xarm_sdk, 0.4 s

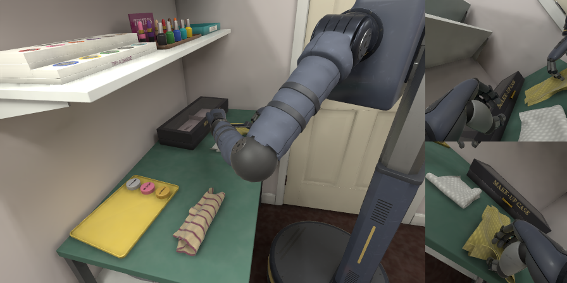R 478 -86 480, 18 11 -98, 83 51 21, 28, tips 15 25 124, 21 68 125, 4 69 125, -12 69 121, -27 70 109. L 498 191 592, 50 -40 -77, -59 49 -64, 21, tips 15 -29 124, 21 -64 125, 4 -65 125, -13 -65 122, -28 -66 110. Base. Camera -128 812 1021, 64 -59 -50, -70 -71 -6
right.set_servo_cartesian([477.9, -85.5, 479.8, 167.9, 0.1, 121.7])
right.set_gripper_position(248)
right.move_thumb(15.2, 25.3, 124.0)
right.move_index(21.2, 68.1, 125.3)
right.move_middle(3.9, 68.5, 125.3)
right.move_ring(-12.4, 69.1, 121.4)
right.move_little(-27.3, 70.4, 109.5)
left.set_servo_cartesian([497.9, 190.5, 592.0, -140.1, 0.2, -129.2])
left.set_gripper_position(183)
left.move_thumb(15.2, -28.8, 124.2)
left.move_index(21.0, -64.3, 125.4)
left.move_middle(3.9, -64.6, 125.4)
left.move_ring(-12.6, -65.0, 121.7)
left.move_little(-27.9, -66.4, 109.6)
base.move(0.0, 0.0, 0.0)

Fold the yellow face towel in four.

right.set_servo_cartesian([476.9, -85.9, 479.5, 167.9, 0.0, 121.7])
right.set_gripper_position(178)
right.move_thumb(15.2, 29.3, 124.0)
right.move_index(21.2, 63.1, 125.3)
right.move_middle(3.9, 63.5, 125.3)
right.move_ring(-12.4, 65.1, 121.4)
right.move_little(-27.3, 65.4, 109.4)
left.set_servo_cartesian([497.8, 190.4, 592.0, -140.1, 0.2, -129.2])
left.set_gripper_position(185)
left.move_thumb(15.2, -28.9, 124.2)
left.move_index(21.0, -64.0, 125.4)
left.move_middle(4.0, -65.3, 125.0)
left.move_ring(-12.8, -64.5, 121.9)
left.move_little(-27.7, -66.7, 109.6)
base.move(0.3, 0.0, 0.0)
